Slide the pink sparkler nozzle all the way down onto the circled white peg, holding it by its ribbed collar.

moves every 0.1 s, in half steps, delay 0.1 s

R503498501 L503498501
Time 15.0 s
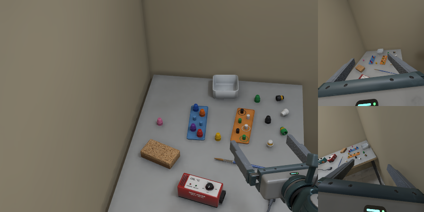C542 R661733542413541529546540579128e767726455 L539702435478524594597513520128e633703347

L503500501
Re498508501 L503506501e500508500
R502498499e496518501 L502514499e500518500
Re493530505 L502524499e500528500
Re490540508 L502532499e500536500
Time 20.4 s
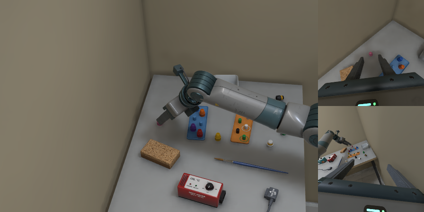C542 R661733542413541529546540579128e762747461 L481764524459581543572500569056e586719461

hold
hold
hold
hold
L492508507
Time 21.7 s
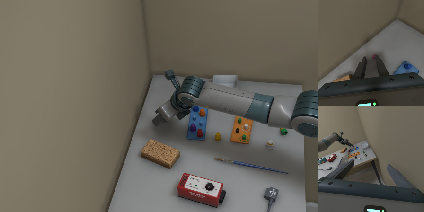C542 R661733541413541529546540579128e762747461 L474773531459580543572500569034e578711464

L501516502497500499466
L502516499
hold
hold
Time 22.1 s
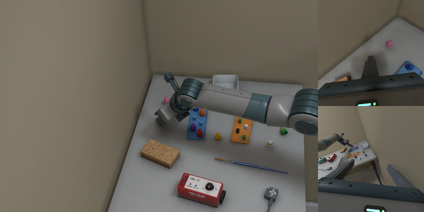C542 R660734542414541529546540579128e762747461 L474776532460581543572500569000e577709464

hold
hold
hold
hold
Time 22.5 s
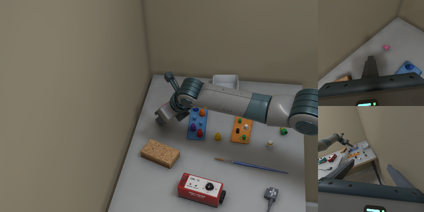C542 R661733542413541529546540579128e762747461 L474775531459581542572500569000e577709464

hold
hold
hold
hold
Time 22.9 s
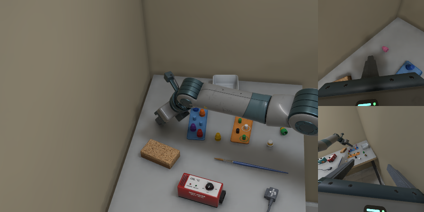C542 R661733542413541529546540579128e762747461 L474775531459581542572500569000e577709464

hold
L504494499501500502520
L507484495501496502500
L512470491501492502527
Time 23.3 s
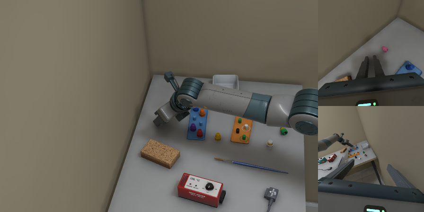C542 R661734542414541529546540579128e762747461 L474775531459581542572500569020e577710464

L519454495503488501500
L529446502503482503511e555522536
L538452526503478503500e570508565
L544466547503476503500e578490590
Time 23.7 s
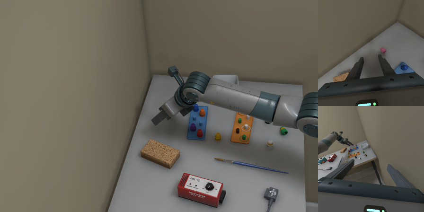C542 R661733542414541529546540579128e762747461 L477768531455580541567500574056e583713466

L545478560501478504500e570476591
L542488559501480504500e560470582
L532492550501482504500e546472564
L525494537501486504500e534476549
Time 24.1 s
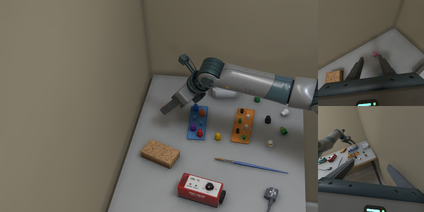C542 R661733542413541529546540579128e762747461 L484765541449578536557500582056e597710482

L518496523e519482533
Le511482523
hold
hold
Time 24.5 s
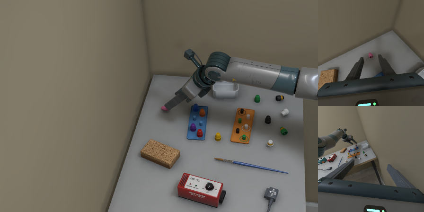C542 R661733542413541529546540579128e762747461 L486765544447577534554500584056e600708487

hold
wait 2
L495508504500498500500e485488506
L486522508500498500493e474474510
L475536512500496500500e456462509
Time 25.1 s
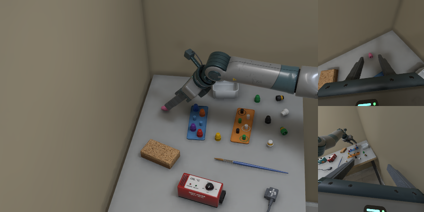C542 R661734542413541529546540579128e762747461 L486766544446578534553500585056e599706488

L472542515500496500486e443456503
L474536515e440458495
L480528514500498500494e445464491
L488516507
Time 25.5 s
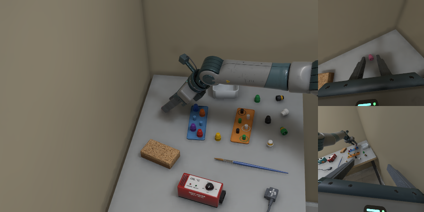C542 R661733542413541529546540579128e762747461 L481773547446578532552500586036e590700487

L493508505
hold
hold
hold
